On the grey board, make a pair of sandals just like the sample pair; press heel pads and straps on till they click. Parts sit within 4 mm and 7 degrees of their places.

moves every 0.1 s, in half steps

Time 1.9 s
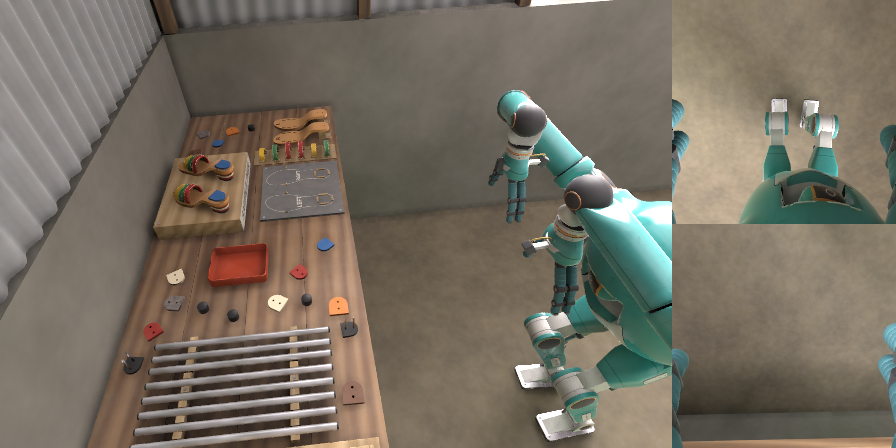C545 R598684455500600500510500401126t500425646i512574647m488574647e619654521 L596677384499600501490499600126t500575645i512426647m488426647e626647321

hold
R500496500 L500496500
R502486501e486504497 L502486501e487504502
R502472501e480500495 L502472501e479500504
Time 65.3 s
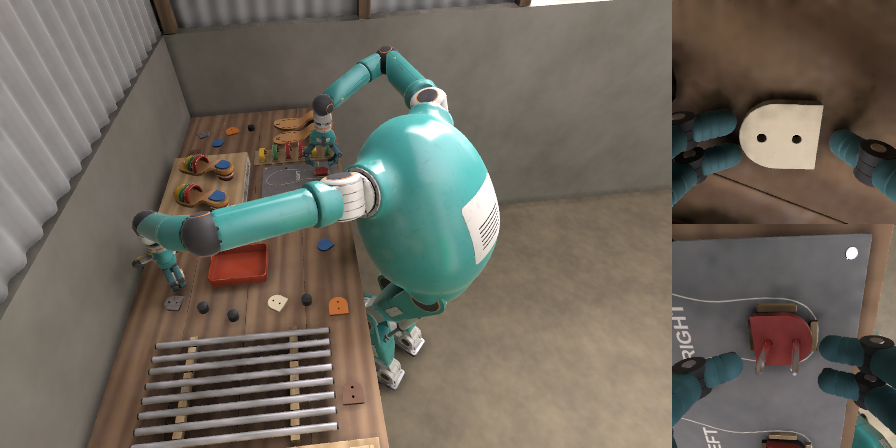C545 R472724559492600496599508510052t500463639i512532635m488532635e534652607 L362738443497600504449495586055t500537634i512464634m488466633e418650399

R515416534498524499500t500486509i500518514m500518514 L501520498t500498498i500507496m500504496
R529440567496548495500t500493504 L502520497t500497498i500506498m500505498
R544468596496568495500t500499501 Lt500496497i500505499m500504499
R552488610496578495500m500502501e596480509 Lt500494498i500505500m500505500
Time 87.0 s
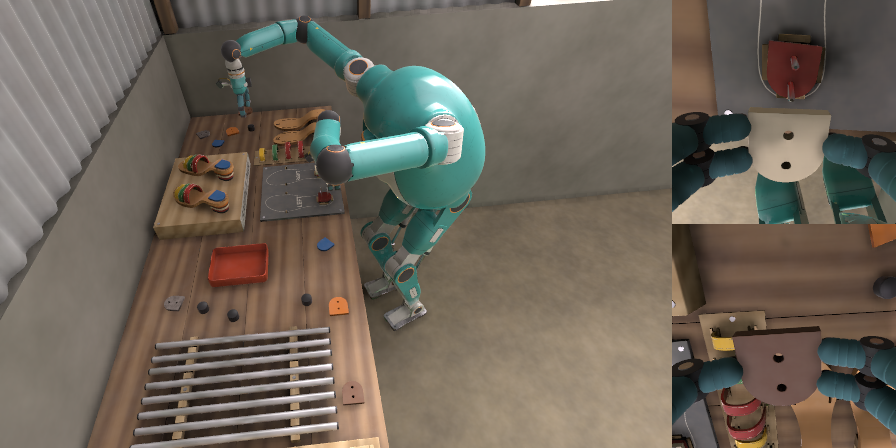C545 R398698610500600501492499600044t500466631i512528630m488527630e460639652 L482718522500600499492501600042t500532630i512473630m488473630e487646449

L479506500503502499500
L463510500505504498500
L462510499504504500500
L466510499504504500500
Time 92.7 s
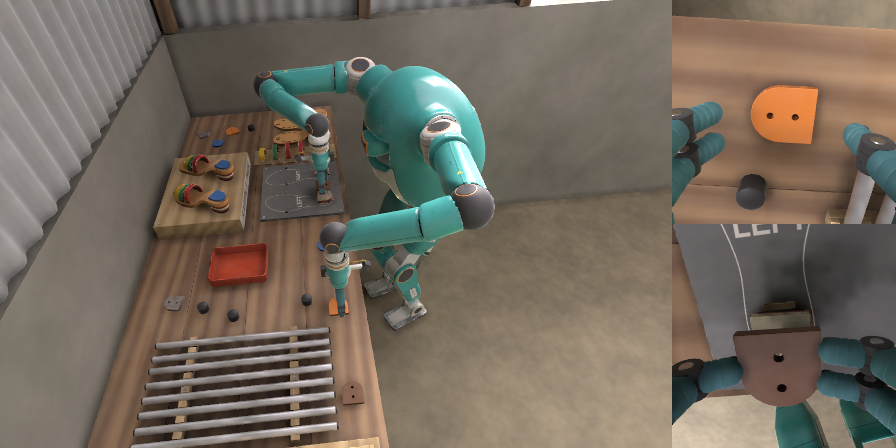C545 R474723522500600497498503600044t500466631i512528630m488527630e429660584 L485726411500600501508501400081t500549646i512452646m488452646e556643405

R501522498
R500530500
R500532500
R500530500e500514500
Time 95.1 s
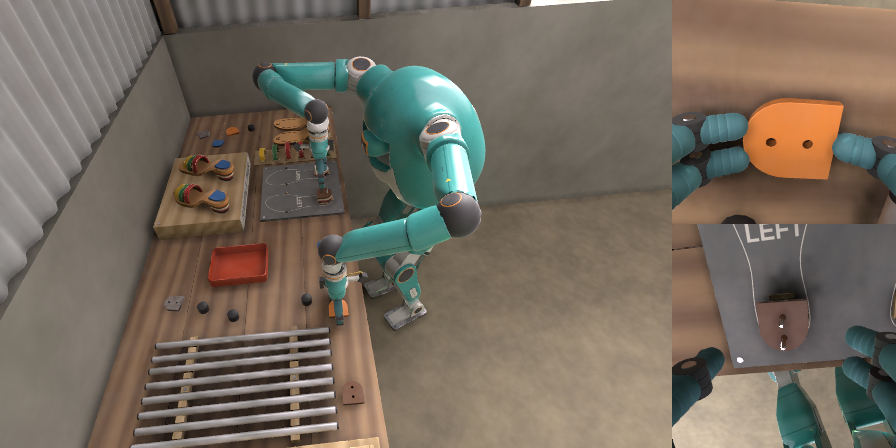C545 R474712522500600497498503600081t500450645i512548646m488548646e429652585 L483739410500600495509495400050t500538632i512471630m488471630e550648404

Li500507498m500506498
L502506504t500488497i500508498m500508498
L502488505
L502464505
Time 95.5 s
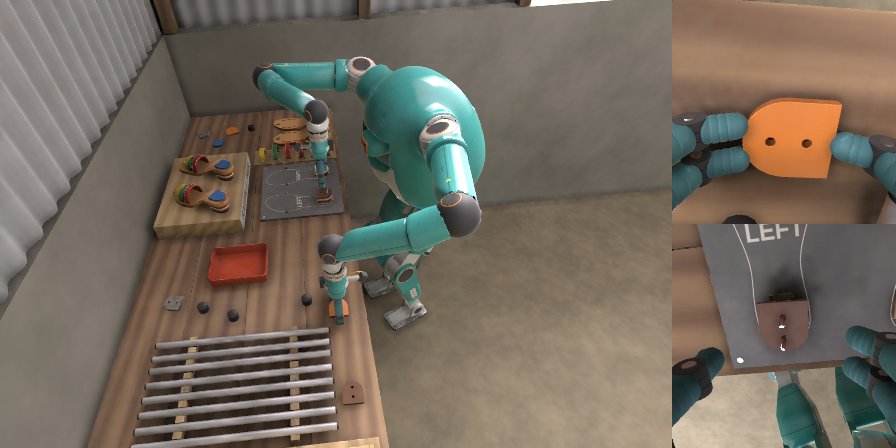C545 R474712522500600497498503600081t500450645i512548646m488548646e429653585 L483738411501600496508496400049t500537632i512471631m488471630e550648404

L500434500
L500420500500500500500
L498416499e518466505
L497424501
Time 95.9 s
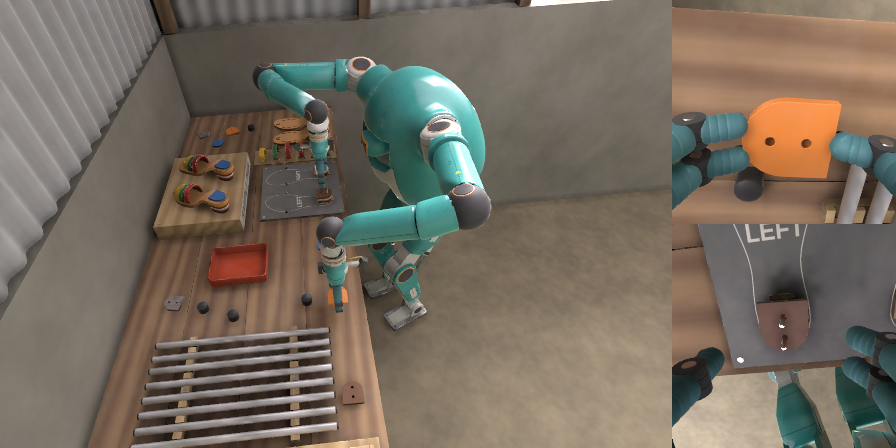C545 R474712522500600497498503600081t500450645i512548646m488548646e429652585 L483722411500600496508496400049t500537632i512471631m488471631e554642405

L500438500
L500456500
L500476500
L500492500
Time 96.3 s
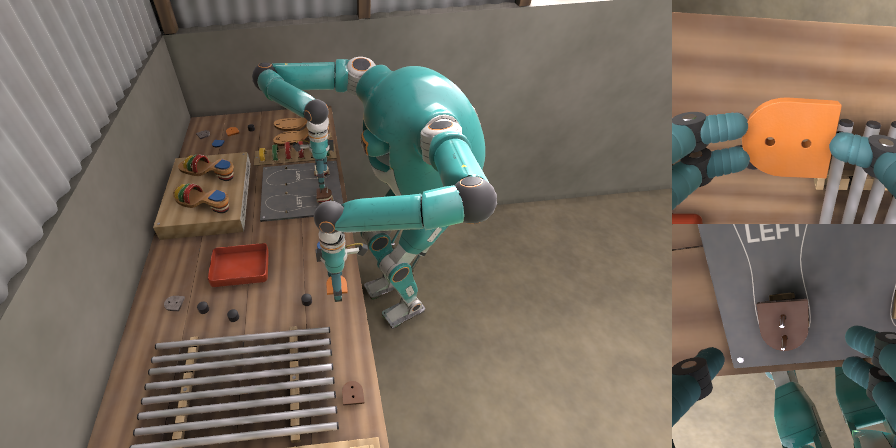C545 R474712522500600497498503600081t500450645i512548646m488548646e429652585 L483712411500600496508496400049t500537632i512471631m488471631e556639406

hold
hold
B504498500
B513494499
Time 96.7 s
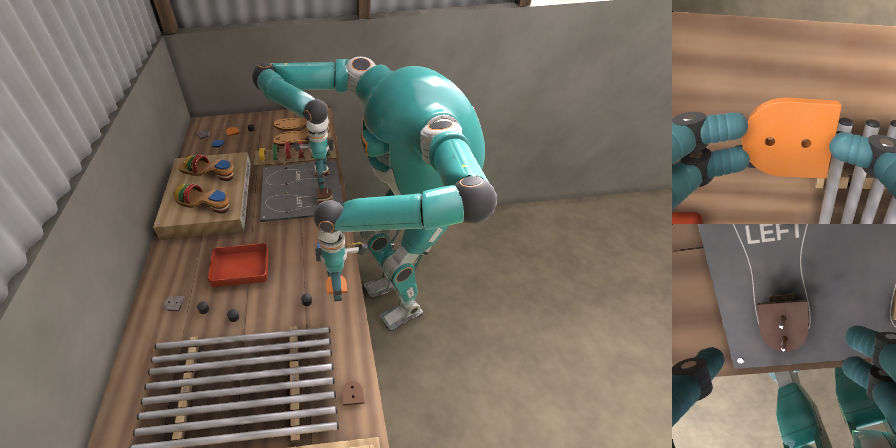C545 R473711522500600497498503600081t500450645i512548646m488548646e428652585 L483712411500600496508496400049t500537632i512471631m488471631e556639406

L496502500 B521489497
B521489497
B512493499
hold
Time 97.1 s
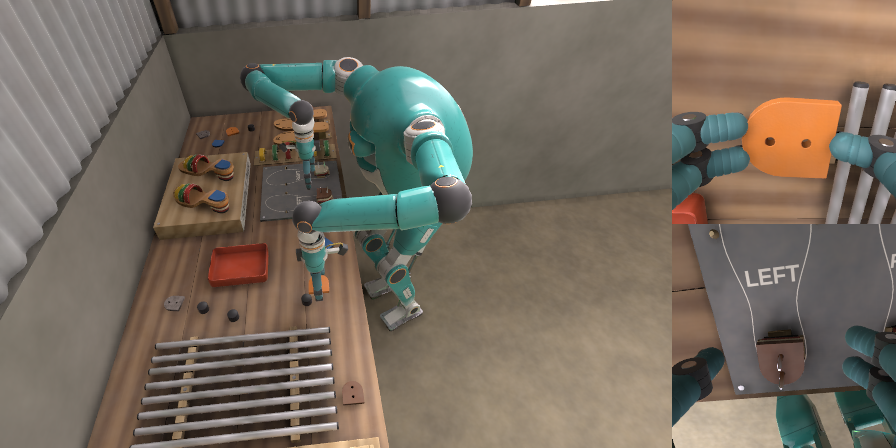C545 R463712523501600497498503600081t500450645i512548646m488548646e420653586 L472712412501600496508496400049t500537632i512471631m488471631e546639406

hold
hold
hold
hold
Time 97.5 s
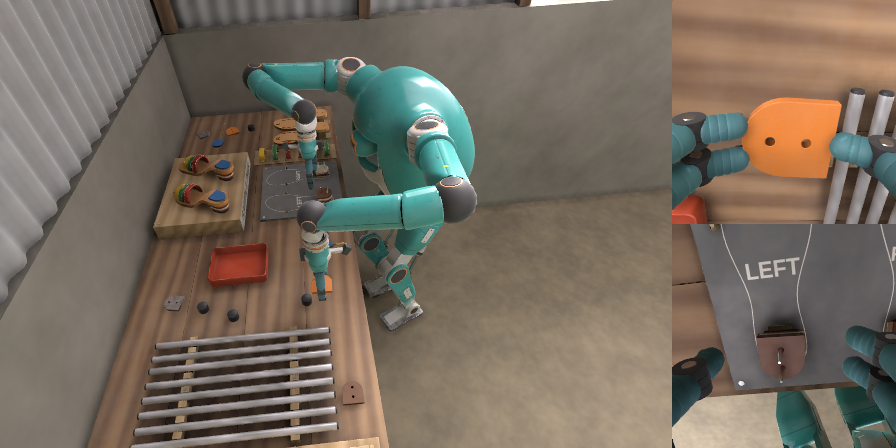C545 R465712523500600497498503600081t500450645i512548646m488548646e421652586 L473712412501600496508496400049t500537632i512471631m488471631e547639406

hold
hold
R477496524500498500500 L501500531500512500500
R452490548500494500500 L499502566501524498500
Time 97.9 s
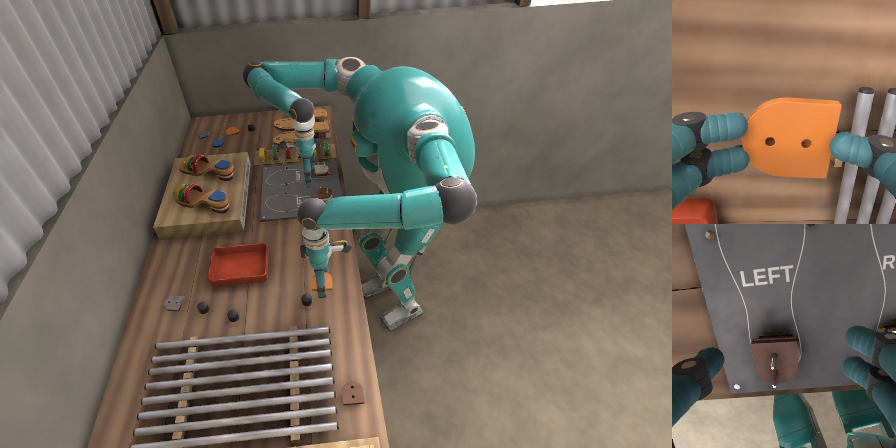C545 R461711526500600497497503600081t500450645i512548646m488548646e420652589 L474712416501600496502496400049t500537632i512471631m488471631e546639406

R432486572502492501500 L498500596501536498500
R419484585502492501500 L500500613503544499500
R414482591502490501500 L500502622503546499500
R414482591502490501500e544474624 L500502622502546497500e442498509
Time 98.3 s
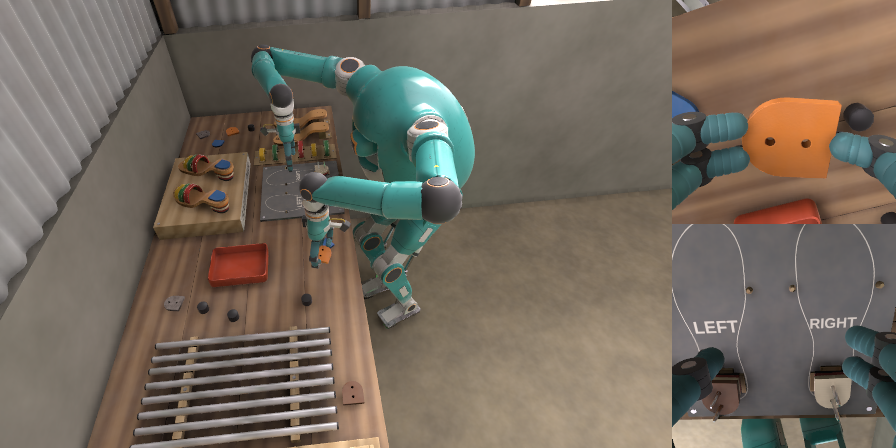C545 R443707544500600498490502599081t500450645i512548646m488548647e424649616 L474712441500600496470497405049t500537632i512471631m488471631e539640407

R415482592502490501500 L500500622502546497500e429492515
R415480592502490501500 L502500623504546498500
R417482593502490501500 L502502623504546498500
R419484594502490501500 L501502620503546499500
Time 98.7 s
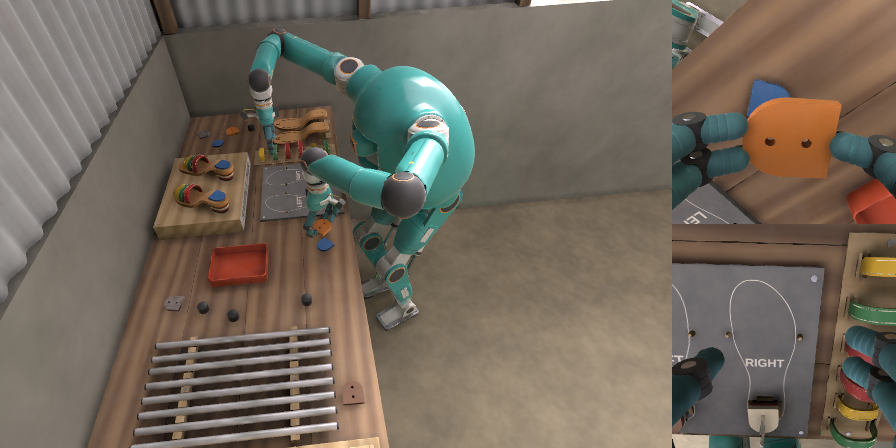C545 R425703565500600498483502599081t500450645i512548646m488548647e436644638 L474713468501600497439498421049t500537632i512471631m488471631e522639411

R418486596502490501500 L501502620503548499500e402502548
R420490597502490501500 L500502622503548499500e400496558
R423498599502490501500 L500502622503546499500
R425504600502490501500 L498500621504546500500
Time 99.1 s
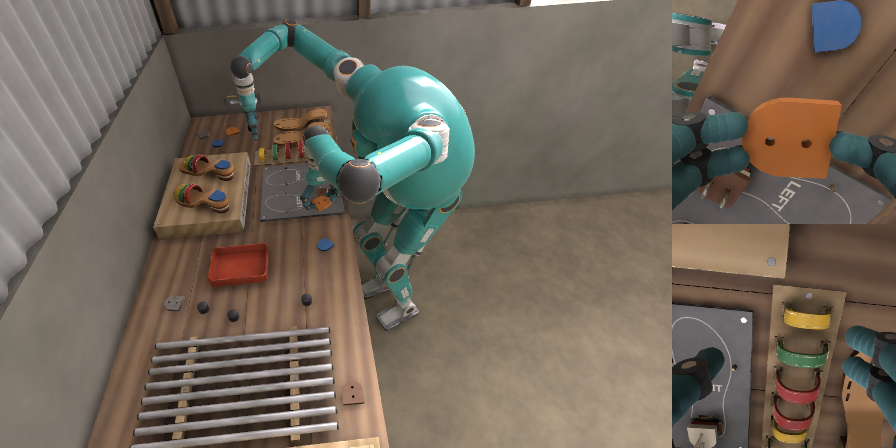C545 R407702586500600498476502597081t500450645i512548646m488548647e447640649 L474713495500600498415499448049t500537632i512471631m488471631e500639424

R426512603503490502500 L500504622504546498500
R426512603503490502500 L498502621503546499500e417506598
R427514604502492501500 L499510615503544499500e429506600
R430518603502492501500 L501518604503540499500
